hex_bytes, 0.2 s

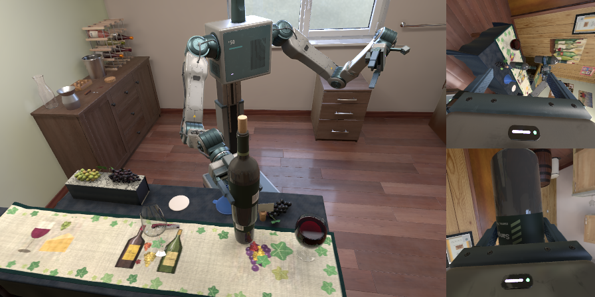R 24 544 531, 47 32 -82, 87 0 49, 83. L 569 428 1031, -47 49 -73, -39 -86 -33, 110. Camera 923, -4 59 81, 100 7 0

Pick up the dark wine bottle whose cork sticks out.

78B9FB7EF72A8037BD5738559369C77CE72F672000
